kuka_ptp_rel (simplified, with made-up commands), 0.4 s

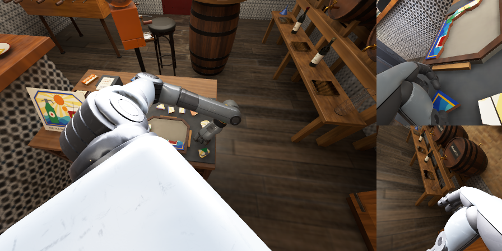R joints 70 78 -31 97 -101 92 -147, 560 -232 1346, 0 0 -100, 100 0 0, 96, tips 17 -13 122, 29 106 123, 6 107 125, -18 107 121. L joints 37 52 -65 98 84 -100 -136, 394 245 839, -1 0 -100, 99 -13 -1, 24, tips 18 -19 108, 26 -75 110, 6 -44 75, -13 -40 66. Torso joints 772. Base. Head 47 57. Camera 98 51 1513, 37 40 -84, 73 -68 0

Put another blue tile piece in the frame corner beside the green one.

L: GRIP(8.6)
L: SET_thumb({thumb_x 0.3, thumb_y -2.1, thumb_z -0.9})
L: SET_index({index_x -0.2, index_y 0.6, index_z -0.7})
L: SET_middle({middle_x 0.0, middle_y 0.0, middle_z -3.1})
L: SET_ring({ring_x 0.1, ring_y 0.1, ring_z -2.9})
